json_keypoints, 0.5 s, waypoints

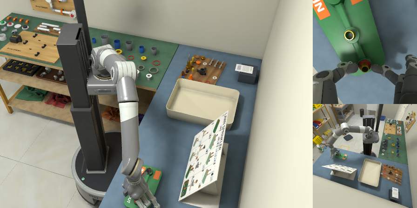R 246 -644 35, 3 -2 -100, 73 -69 3, 33, tips 0 -29 158, 30 115 165, 0 27 161, -30 115 165. Base. Camera 337 -1371 1413, 0 70 -71, 100 -1 0
{"arm": {"points": [242.3, -642.4, 154.8, 226.9, -626.0, 34.0, 265.2, -662.4, 35.7], "thumb": [0.0, -29.0, 158.1], "index": [30.3, 114.7, 165.1], "middle": [0.0, 27.1, 160.6], "ring": [-30.3, 114.5, 165.3]}, "base": [0.0, 0.0, 0.000]}

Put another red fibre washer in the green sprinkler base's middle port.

{"arm": {"points": [249.0, -624.8, 177.1, 233.4, -609.8, 56.1, 273.4, -644.9, 58.3], "thumb": [0.0, -29.2, 158.2], "index": [30.3, 123.9, 157.2], "middle": [0.0, 27.3, 160.5], "ring": [-30.3, 124.4, 157.5]}, "base": [-0.1, 0.0, 0.000]}
